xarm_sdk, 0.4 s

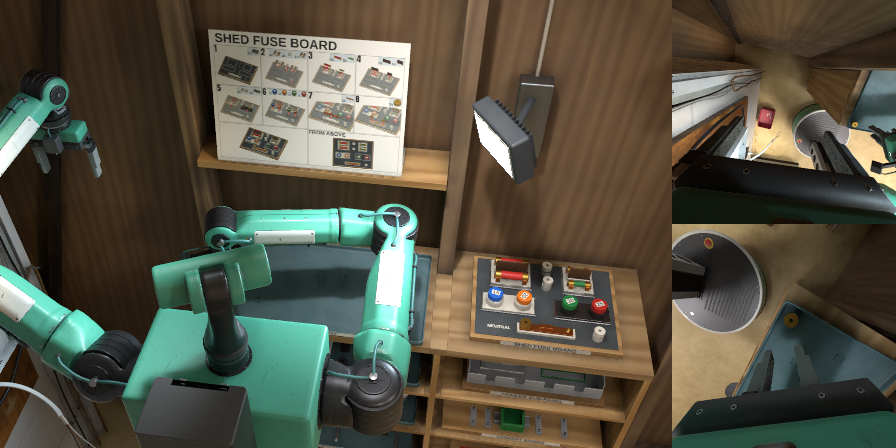R 411 116 81, 0 -1 -100, 79 61 0, 29. L 499 479 341, 0 0 -100, 0 -100 0, 110. Base. Camera -673 -312 1387, 71 12 -69, 15 -99 -2
right.set_servo_cartesian([411.0, 115.9, 80.5, -179.8, 0.4, 127.7])
right.set_gripper_position(226)
left.set_servo_cartesian([499.4, 478.8, 341.0, 179.9, 0.1, 0.0])
left.set_gripper_position(850)
base.move(0.0, 0.0, 0.0)

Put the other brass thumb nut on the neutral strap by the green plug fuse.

right.set_servo_cartesian([410.5, 143.0, 56.6, -180.2, 0.0, 130.4])
left.set_servo_cartesian([499.4, 477.9, 341.4, 180.0, 0.1, 0.0])
base.move(0.0, 0.1, 0.0)
